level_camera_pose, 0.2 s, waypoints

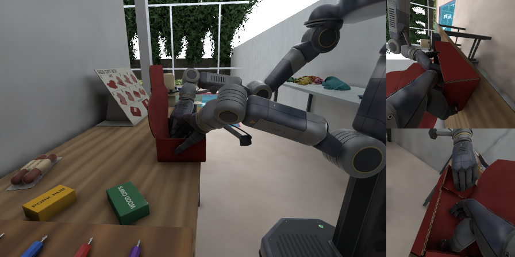R -30 266 701, -1 100 1, -26 1 -97, 70, tips 15 4 124, 21 89 125, 4 89 125, -13 90 122, -27 90 109. L -46 241 547, -70 71 6, -5 3 -100, 35, tips 14 -22 124, 21 -72 125, 4 -70 125, -13 -67 122, -27 -70 109. Base. Camera 1064, 0 32 95, 100 1 0
R493567425499600501474501403070t500500500i500500500m500500500r500500500l500500500 L488560387430571506495503400035t500500500i500500500m500500500r500500500l500500500 B500500500

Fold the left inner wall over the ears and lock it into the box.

R493569425501600504474504403074m501507501l500502500 L487561386431572506494503400002t503473492i500514497m500506498
